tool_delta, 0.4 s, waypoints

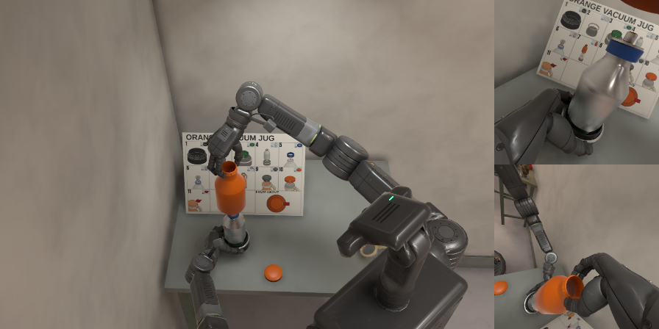R -94 1026 906, 0 100 0, -76 0 -65, 40, tips 16 15 125, 24 71 125, 6 70 125, -10 43 56, -22 42 51. L -98 1394 904, 71 59 39, 48 0 -88, 84, tips 15 2 125, 24 -97 126, 5 -98 125, -10 -42 56, -22 -42 51. Base. Camera 1418, -3 74 67, 100 4 0

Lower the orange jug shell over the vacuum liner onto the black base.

R500499513500500500485t502531493i498484496m500485495r500500500l500500500 L500500500500500500485t501470499i497512501m500517499r500499500l500500500 B500500500
